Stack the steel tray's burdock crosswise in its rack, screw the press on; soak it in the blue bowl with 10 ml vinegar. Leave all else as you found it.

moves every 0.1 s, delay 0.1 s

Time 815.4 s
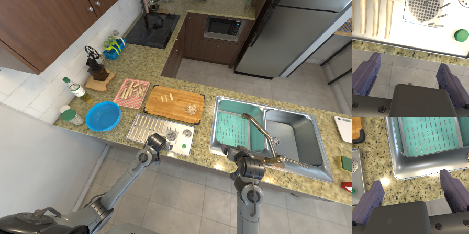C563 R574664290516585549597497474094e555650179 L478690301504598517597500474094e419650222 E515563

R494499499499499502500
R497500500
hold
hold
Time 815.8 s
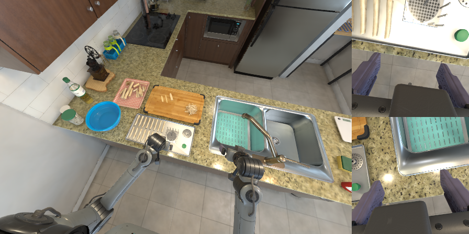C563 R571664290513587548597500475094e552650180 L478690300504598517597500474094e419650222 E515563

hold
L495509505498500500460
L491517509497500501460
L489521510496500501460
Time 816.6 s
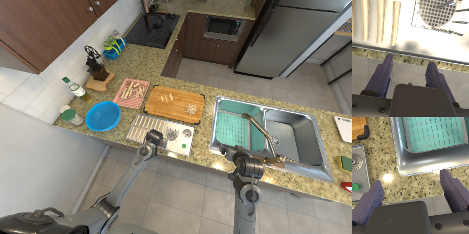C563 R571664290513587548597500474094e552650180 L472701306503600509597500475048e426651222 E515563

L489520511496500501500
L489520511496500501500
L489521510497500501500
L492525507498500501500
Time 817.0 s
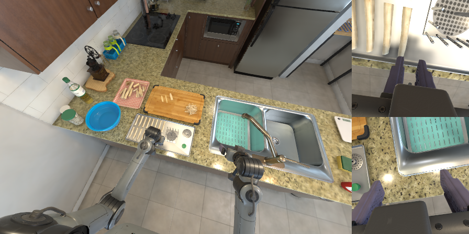C563 R571664290513587548597500474094e552650180 L467710311502600503597499474022e431651226 E515563

L495528505498500501500
L498522503
L499511501
L499504499
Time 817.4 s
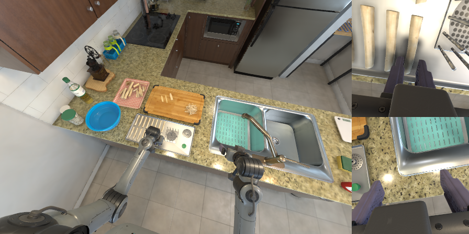C563 R571664290513587548597500474094e552650180 L465721313500600499597500474022e433651230 E515563

hold
L500500500
L501500501500500500488
hold
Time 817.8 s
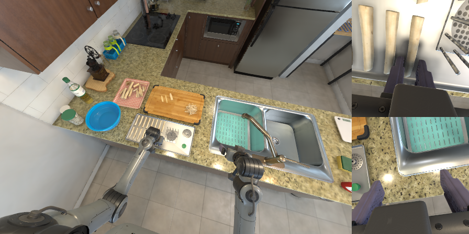C563 R571664290513587548597500475094e552650180 L465722313500600500597500474022e433651230 E515563

L500500500
hold
hold
hold
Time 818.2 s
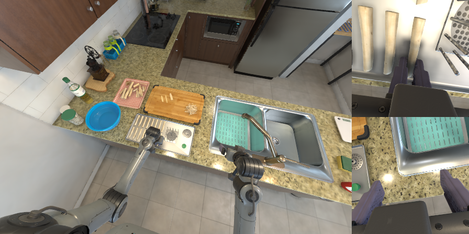C563 R571664290513587548597500475094e552650180 L465722313500600500597500474013e433651230 E515563

hold
hold
L505476502
L511452505
L520448510
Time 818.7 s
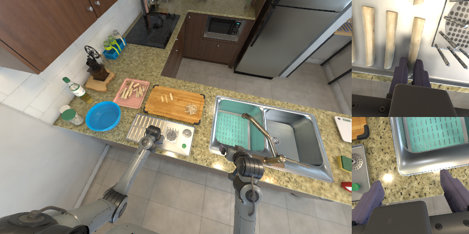C563 R571664290513587548597500475094e552650180 L466715314500600500597500474013e433651230 E515563

L530457513
L541479518
L544500520
L528505513
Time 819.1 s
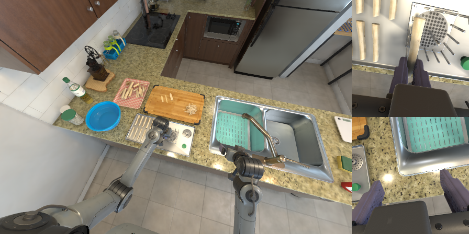C563 R571664290513587548597500474094e552650180 L481701320500600500597500474013e437650238 E515563

L509502504
hold
hold
L500502500
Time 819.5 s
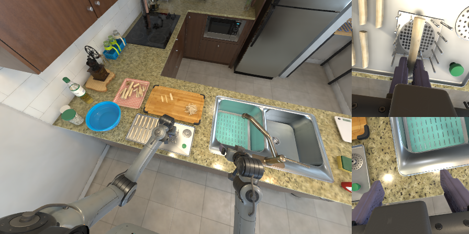C563 R571664290513587548597500475094e552650180 L486702322500600499597500474013e441648244 E515563

L499507500501499500500
L499520500
L499533500500500500500
L500537500
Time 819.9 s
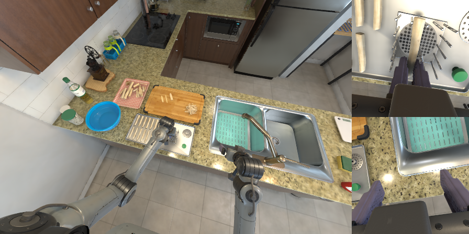C563 R571664290513587548597500474094e552650180 L485709322500600500597500475013e441648243 E515563

L500535500500500500505
L499521500
L500506500
L500500500
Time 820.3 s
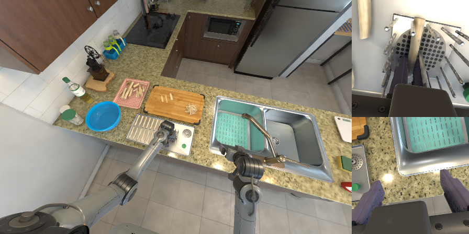C563 R571664290513587548597500475094e552650180 L485720322500600500597500475017e442648245 E515563

hold
hold
hold
L500477500
L500454500
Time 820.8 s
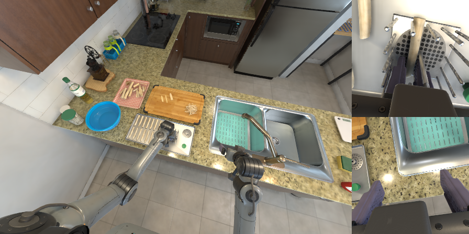C563 R571664290513587548597500475094e552650180 L485719322500600500597500475018e442648245 E515563

L499446501
L496449503
L481465514
L466486524500500500504
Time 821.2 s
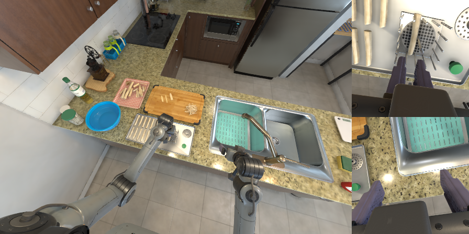C563 R571664290513587548597500475094e552650180 L483697324500600500597500475018e440648243 E515563

L466513522
L476530516
L488523508
L496507503500501500500
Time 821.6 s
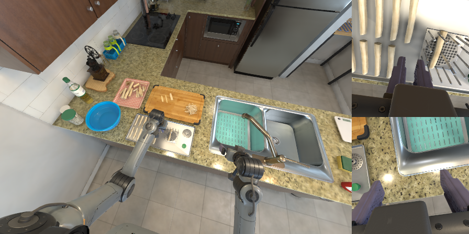C563 R571664290513587548597500474094e552650180 L471704332500600500597500475022e439648247 E515563

hold
hold
hold
hold
L499516501500499500500
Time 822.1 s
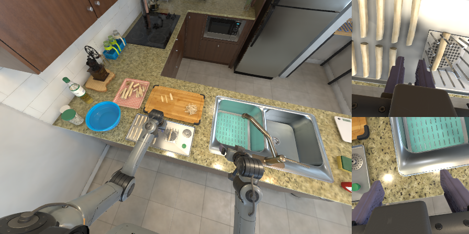C563 R571664290513587548597500475094e552650180 L470704332500600500597500474022e439647247 E515563

L499532501
L499536500
L499533501
L499523501
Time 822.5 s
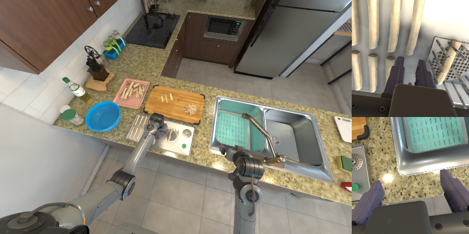C563 R571664290513587548597500474094e552650180 L470717333500600499597500475022e439647248 E515563

L500512500
hold
L500501500
L500500500500499500489
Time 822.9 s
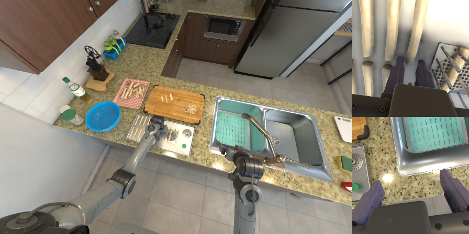C563 R571664290513587548597500475094e552650180 L470722333500600500597500475022e440647250 E515563

hold
hold
hold
hold
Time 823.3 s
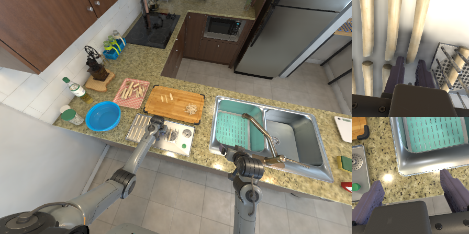C563 R571664290513587548597500475094e552650180 L470722333500600500597500476016e440647250 E515563

hold
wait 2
L501477496
L504455491
L508450483
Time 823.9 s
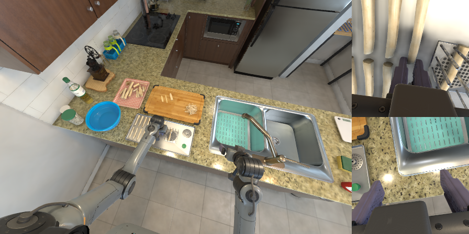C563 R571664290513587548597500475094e552650180 L470718332500600500597500476013e439647248 E515563

L511457474500501500500
L515479463
L517499459
L512505472
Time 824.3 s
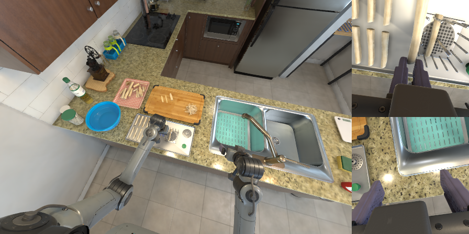C563 R571664290513587548597500475094e552650180 L475701321501600500597500475013e437650238 E515563

L504502491
hold
hold
L501503501
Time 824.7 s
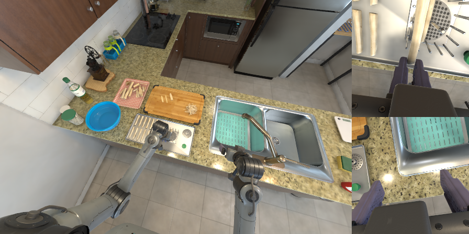C563 R571664290513587548597500475094e552650180 L478702314500600500597500475013e435650234 E515563

L501507502
L500519501
L500532500
L500537500
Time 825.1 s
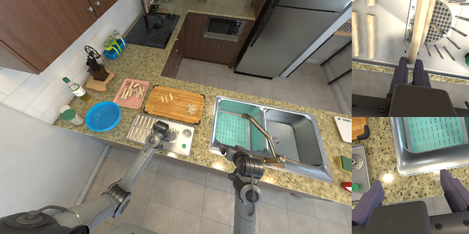C563 R571664290513587548597500475094e552650180 L478707314500600500597500475013e435650234 E515563

L500534500500500500505
R500500500 L500521500
L500507500
hold
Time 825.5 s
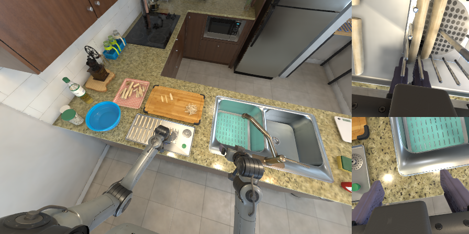C563 R571664290513587548597500475094e552650180 L478720314500600499597500475013e437650235 E515563

hold
hold
hold
hold
L486485498
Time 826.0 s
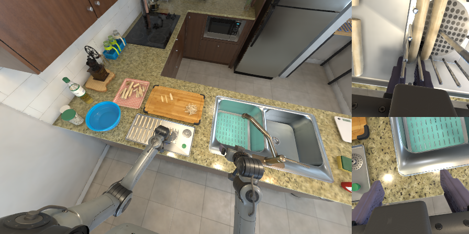C563 R571664290513587548597500475094e552650180 L478720314500600500597500475018e437650235 E515563

L470472497500500500504
L454480500
L449493504
L466499504500501500500
